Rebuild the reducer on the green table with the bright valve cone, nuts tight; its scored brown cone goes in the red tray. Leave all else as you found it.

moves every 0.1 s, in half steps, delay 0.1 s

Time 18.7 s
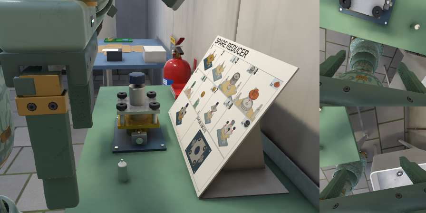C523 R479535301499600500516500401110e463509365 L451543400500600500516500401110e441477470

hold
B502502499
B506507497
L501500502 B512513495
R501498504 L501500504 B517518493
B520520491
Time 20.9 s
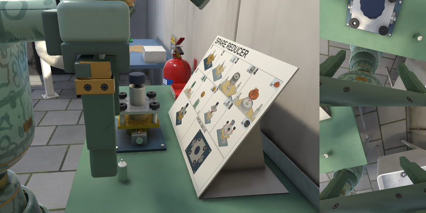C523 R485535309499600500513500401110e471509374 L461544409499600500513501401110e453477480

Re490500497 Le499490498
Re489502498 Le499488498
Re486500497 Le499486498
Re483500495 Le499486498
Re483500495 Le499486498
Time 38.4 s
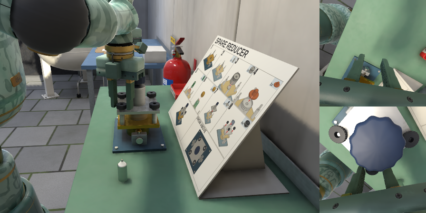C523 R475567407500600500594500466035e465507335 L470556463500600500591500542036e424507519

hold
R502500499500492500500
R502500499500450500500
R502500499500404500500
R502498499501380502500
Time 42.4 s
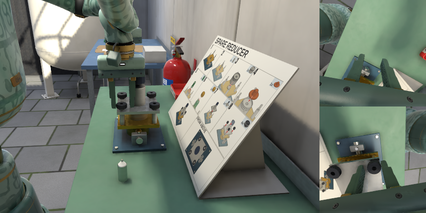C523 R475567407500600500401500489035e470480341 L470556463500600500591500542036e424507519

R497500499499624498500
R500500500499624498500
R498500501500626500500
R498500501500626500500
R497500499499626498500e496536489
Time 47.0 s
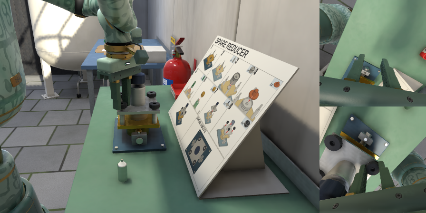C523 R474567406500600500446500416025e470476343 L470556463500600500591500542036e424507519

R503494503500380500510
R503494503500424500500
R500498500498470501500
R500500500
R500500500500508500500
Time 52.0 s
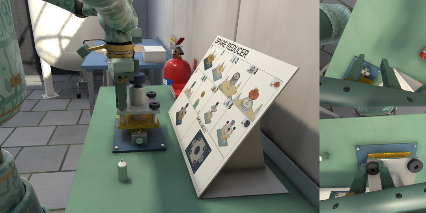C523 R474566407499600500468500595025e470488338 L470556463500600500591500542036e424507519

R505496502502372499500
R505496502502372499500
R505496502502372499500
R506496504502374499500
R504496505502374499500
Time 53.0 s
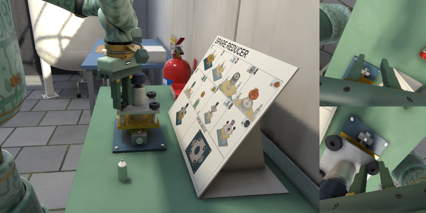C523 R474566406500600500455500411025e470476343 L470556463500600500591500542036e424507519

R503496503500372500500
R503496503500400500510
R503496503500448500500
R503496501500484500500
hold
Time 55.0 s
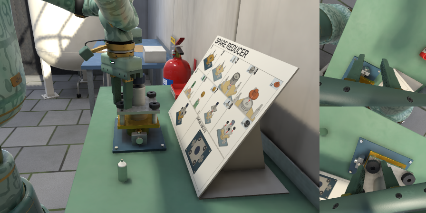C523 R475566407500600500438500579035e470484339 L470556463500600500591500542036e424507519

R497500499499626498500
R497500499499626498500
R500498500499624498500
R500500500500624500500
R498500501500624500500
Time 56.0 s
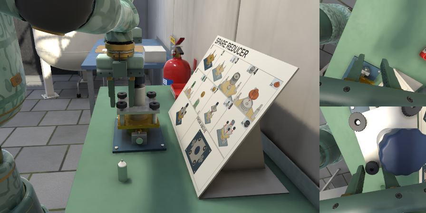C523 R475566407500600500600500499035e467500335 L470556463500600500591500542036e424507519

R498500501499550498500
R498500501500514500500
hold
hold
R498498501500498500465
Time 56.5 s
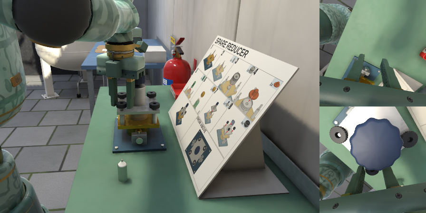C523 R475566407500600500594500466035e466504335 L470556463500600500591500542036e424507519

hold
hold
hold
R501498497500474500500
R502498499500426500500
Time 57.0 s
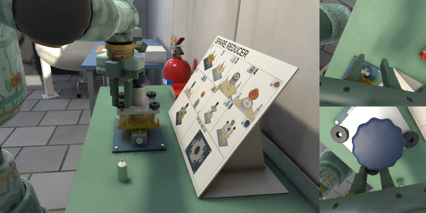C523 R475566407500600500595500468025e466504335 L470556463500600500591500542036e424507519

R502498499500390500500
R502496499500376500500
R502496499500374500500
R504496499500374500500 L500500500
R504496499500374500500
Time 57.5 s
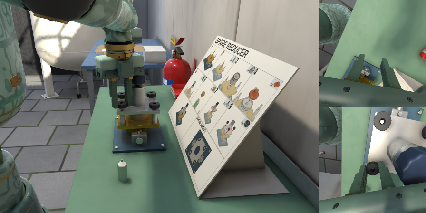C523 R474566407500600500579500561025e468497336 L470556463500600500591500542036e424507519

R504496499500374500500
R504494500500374500500
R504494500500376500500
R504494500500374500500
R505494502500374500500
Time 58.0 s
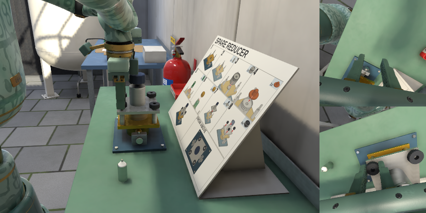C523 R474566407499600500480500598025e469489338 L470556463500600500591500542036e424507519

R505492502502374499500
R505492502502374499500
R505492502502374499500
R506492504502374499500
R506492504502374499500
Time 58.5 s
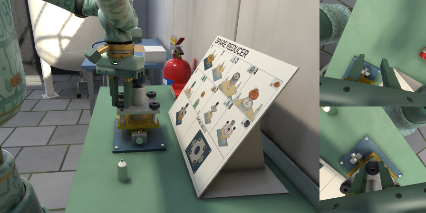C523 R474566406499600499403500525025e470482340 L470556463500600500591500542036e424507519

R504490505502374499500
R504490505502374499500
R504490505503374501500
R504490505503374501500
R504490505500374500500
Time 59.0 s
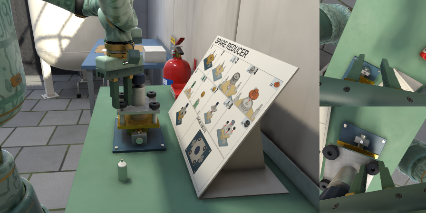C523 R474566406500600500427500431025e470476343 L470556463500600500591500542036e424507519

R503490503500374500500
R501496502500374500500
R500498500500376500500
R499498498500376500500
R497498499500402500500
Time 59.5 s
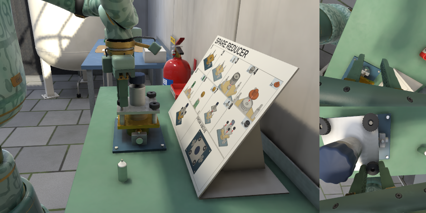C523 R475565407500600500541500409025e470471345 L470556463500600500591500542036e424507519

R498498501500448500500
hold
hold
hold
R500478496500510500500
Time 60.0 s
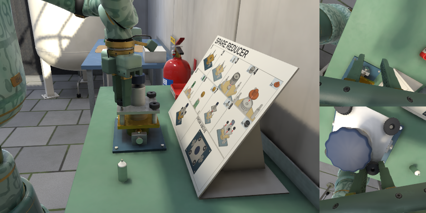C523 R475565407500600500569500428025e469470346 L470556463500600500591500542036e424507519

R505462490500526500500
R508474482500556500500
R512502474500582500500
R513518472500598500500
R514518474500602500500
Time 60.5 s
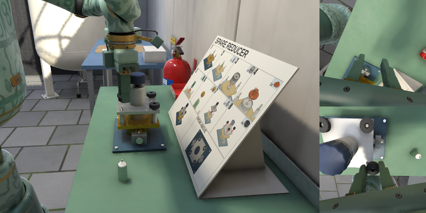C523 R477561403500600500530500405025e469468342 L470556463500600500591500542036e424507519

R511518477500604500500
R511518477500606500500 L502498495
R511518477499606498500 L518488474
R513518476499604498500 L536478448
R513518476502604499500 L555468424500498500500
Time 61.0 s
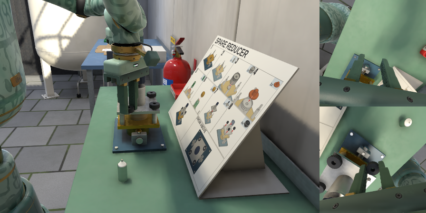C523 R480566397500600499440500420025e470474336 L472555460500600500591500542036e426507517

R512518474502606499500 L565464410
R511518477500606500500 L569462404500498500500
R511518477499606498500 L566462407
R511518477499606498500 L556468422499498498500
R511522477499604498500 L542474440
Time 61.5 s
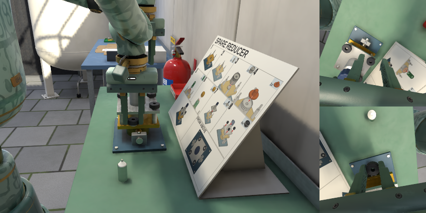C523 R484571391500600500400500502025e469480329 L489546438499600500590501544036e444501496

R513538472500602500500 L522486468
R515554467500598500500 L509494488
R513568472499582498500
R508572482499564498500
R504556492501538497500
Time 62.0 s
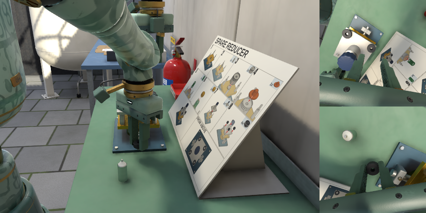C523 R487582384499600500430500571025e467492324 L494543431500600500590500544036e449499487

R501536497
R499516498499502498500
hold
R498498501500500500500
hold
R500498500500500500510 L498504501500502500500
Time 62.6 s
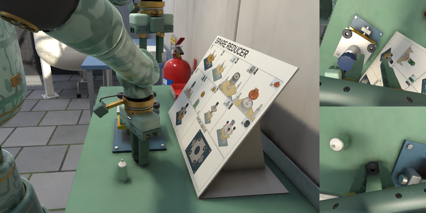C523 R488591383500600500443500582025e466498325 L493543431500600500590500544036e449499487

L499524496500514500500
L500550494500528500500
L501570491500532500500e486560480
R498494501500504500500 L500578494500530500500
R497468499500518500500 L499572496500522500500
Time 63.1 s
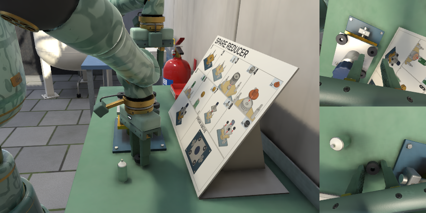C523 R488591383500600500443500582035e466498325 L494552430500600500596500530036e447506485

R498440494500538500500 L497560499500514500500
R494428485500568500500 L498544501
R492432477500594500500 L498532501501502497500
R494448477500606500500 L499516498
R495464481500608500500 L499504498500500500465
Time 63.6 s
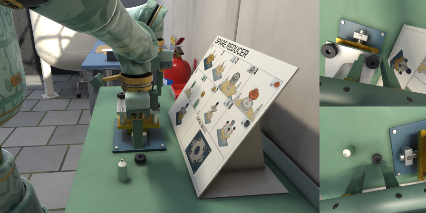C523 R487576380500600500495500600035e465492318 L493568430500600500598500518036e444516482

R493474481500608500500
R493474481500610500500
R493472481500610500500
R494472483500610500500
R494474483500608500500e490500478
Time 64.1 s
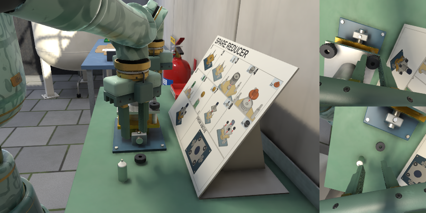C523 R486569375501600500581499559035e462493310 L494568430500600500598500518026e444516482

R492474484500608500500
R493472481498610501500
R493472481500610500500
R494472483500608500500
R494476485500602500500e486518484
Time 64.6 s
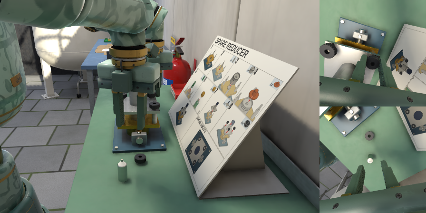C523 R484562370501600500594500466035e458494304 L494568430500600500598500518026e444516482

R497484491500566500500e488520490
hold
hold
hold
R498498501500500500500 L498498501500452500500
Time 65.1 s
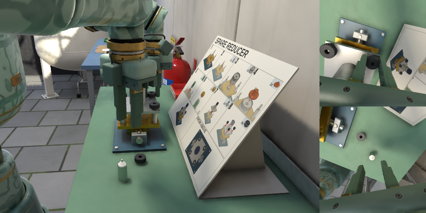C523 R484559369500600500574500433035e456498302 L494568430500600500598500518026e443516482

L498498501500402500500
L498498501500376500500
L500498500500374500500
L500498500500374500500
L500498500500374500500
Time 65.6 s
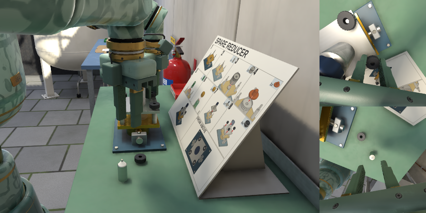C523 R484559369500600500574500433035e456498302 L493568430499600500547500588026e444514483

L501498502500376500500
R500500500 L501498502500376500500
L501498502500374500500
L501498502500374500500
L501498502500374500500
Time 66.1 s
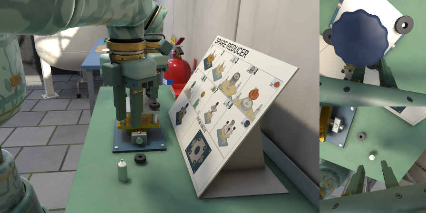C523 R484559368500600500574500433035e456498302 L493568429500600500441500581026e445511484

L501498502500374500500
L501498502500374500500
L499498503500376500500
L499498503500376500500
L499498503500374500500
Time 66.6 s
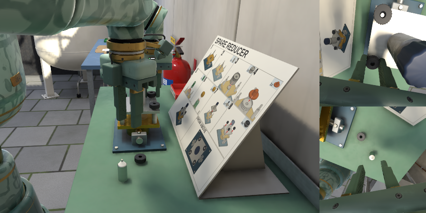C523 R484559368500600500574500433035e456498302 L494568429500600500402500482026e447507485

L499498503500374500500
L499498503500374500500
L499498503500376500500
L497498503500376500500
L496496501500374500500
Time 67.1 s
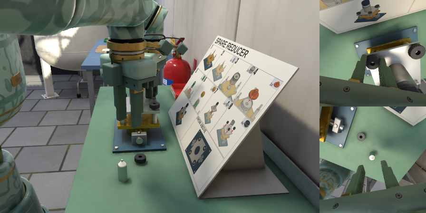C523 R484559369500600500574500433035e456498302 L494568430500600500473500404026e448504485

L496496501500374500500e503490501
L498496501500374500500
L498496501500384500510
L498496501500426500500
L498498501500470500500
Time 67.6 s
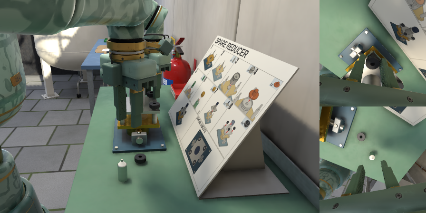C523 R484559369500600500574500433035e456497302 L494567430500600500572500430036e449500485

L498500501
L497500499500508500500
L499498498500550500500
L500498500500596500500
L500500500500620500500
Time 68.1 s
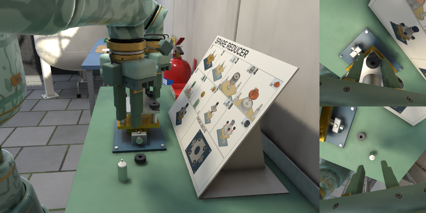C523 R484559369500600500574500433035e456498302 L494567430500600500559500419036e449500485

L498500501500626500500
L498500501500626500500
L498500501500626500500
L500500500500624500500
L500498500500624500500
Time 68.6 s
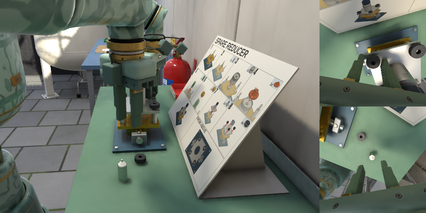C523 R484559369500600500574500433035e456498302 L494567430500600500453500412036e447504485

L498500501500626500500
L498498501499626498500
L498500501501624497500
L500500500502624499500
L499500498500626500500
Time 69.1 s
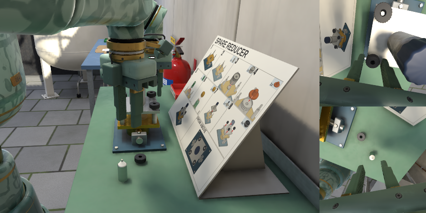C523 R484559369500600500574500433035e456498302 L494567430500600500400500493036e446508485

L499500498500626500500
L498498501500624500500
L498498501500624500500
L498500501500626500500
L500500500500626500500
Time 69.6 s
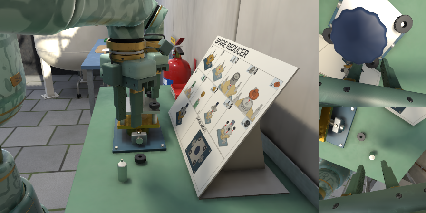C523 R484559369500600500574500433035e456498302 L494567430499600500460500592036e445511484

L500498500500624500500
L500498500499624498500
L498500501499626498500
L498500501500626500500
L498500501500624500500
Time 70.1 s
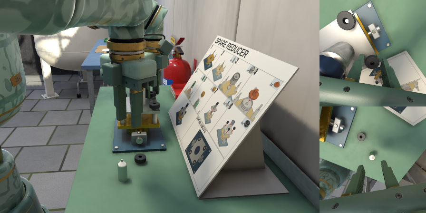C523 R484559369500600500574500433035e456498302 L494567430500600500566500575036e444514483

L500500500500616500500
L500500500500576500500
L499498498500530500500
hold
hold
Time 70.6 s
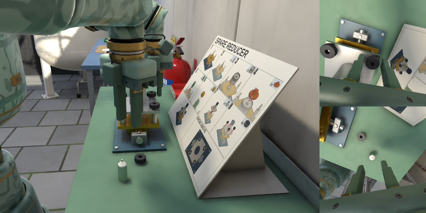C523 R484559369500600500574500433035e456498302 L494567430500600500598500518036e444516482

hold
hold
L498498501
hold
hold
hold
L498500501500500500464
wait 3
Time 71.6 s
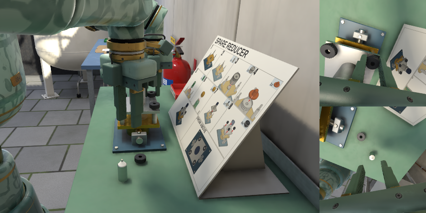C523 R484559369500600500574500433035e456498302 L494567430500600500598500518026e444515482

L497498499500474500500
L497498499500426500500
L497498499500390500500
L499498498500376500500e503496501
L500498500500374500500
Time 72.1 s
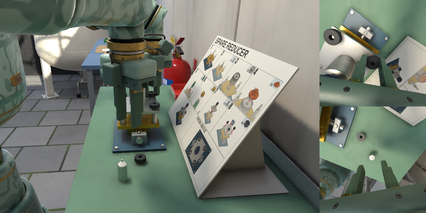C523 R484559369500600500574500433035e456498302 L493567430500600500587500550026e444514483

L500498500500376500500
L500498500500376500500
L501498502500374500500
L501498502500374500500
L501498502500374500500
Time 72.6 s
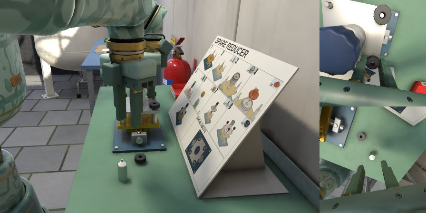C523 R484559369500600500574500433035e456498302 L493567429500600500482500598026e445512483

L501498502500374500500
L501498502500374500500
L500498504500376500500
L500498504500376500500
L500498504500374500500
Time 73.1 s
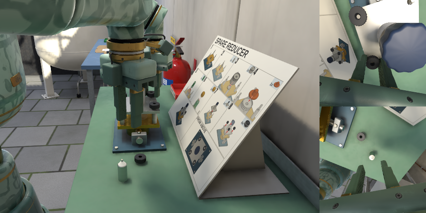C523 R484559368500600500574500433035e456498301 L493567429500600500407500537026e446509484

L500498504500374500500
L497498503500374500500
L497498503500374500500
L497498503500374500500
L497498503500376500500
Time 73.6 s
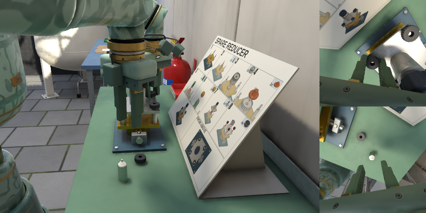C523 R484559368500600500574500433035e456498302 L494567429500600500435500424026e447505485

L494498502500376500500
L494498502500374500500
L494498502500374500500
L496498500498376501500
L496498500498402501510
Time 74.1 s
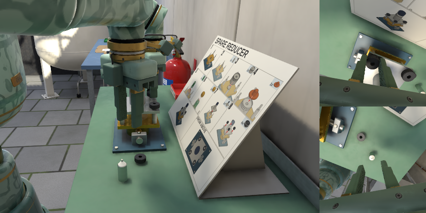C523 R484559369500600500574500433035e456498302 L494567430501600500530500404026e449500486

L496498500498450501509
L497498499500486500500
hold
L500498500500528500500
L498498501500574500500
